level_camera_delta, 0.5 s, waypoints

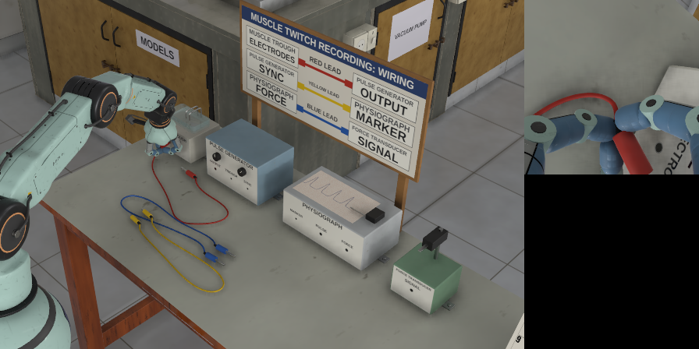R -287 1276 1861, -7 93 37, 72 -21 66, 4, tips 0 -3 136, 16 3 133, -9 5 130. Base. Camera 1308, 0 59 81, 100 -1 0

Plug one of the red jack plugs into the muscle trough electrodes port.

R464504470473483490496t500508493i488500495m503498499 B500500500
